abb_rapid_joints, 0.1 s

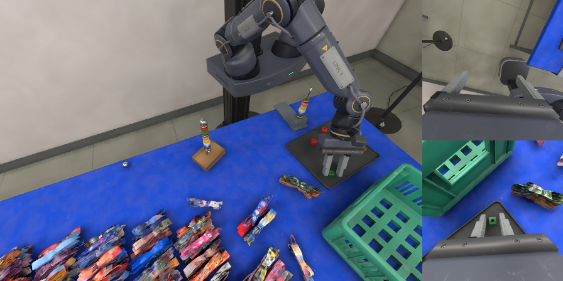R joints -7 54 0 85 -71 41 -86, 629 -204 31, 41 -30 -86, -59 -81 0, 30. L joints 11 7 -3 79 -19 90 -14, 406 400 323, 0 0 -100, 0 -100 0, 110. Torso joints 536. Base. Camera 698 -641 607, -54 25 -80, 51 86 -8
T_ROB_R: MoveAbsJ [-6.5,53.7,0.1,84.7,-70.7,41.0,-85.9], vmax, fine, tool0;
T_ROB_R: g_MoveTo 29.9;
T_ROB_L: MoveAbsJ [10.6,7.1,-2.8,78.5,-19.1,89.5,-14.1], vmax, fine, tool0;
T_ROB_L: g_MoveTo 110.0;
Set_torso [536.3];
Set_base [0.0,0.0,0.0];

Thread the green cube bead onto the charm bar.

T_ROB_R: MoveAbsJ [-6.6,54.5,-0.4,84.7,-71.2,40.4,-85.0], vmax, fine, tool0;
Set_base [-0.1,-0.1,0.0];
